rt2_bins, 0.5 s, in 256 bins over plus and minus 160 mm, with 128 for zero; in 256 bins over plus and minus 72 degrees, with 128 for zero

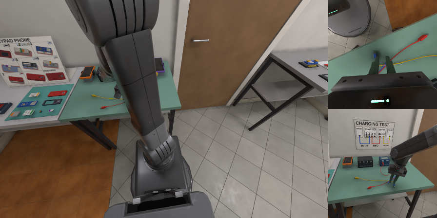R 370 159 882, 6 19 -98, 27 94 20, 19. Base. Camera -96 -8 1395, 59 -7 -80, -12 -99 0

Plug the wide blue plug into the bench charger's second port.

0 127 122 118 124 130 128 211 128 128 128
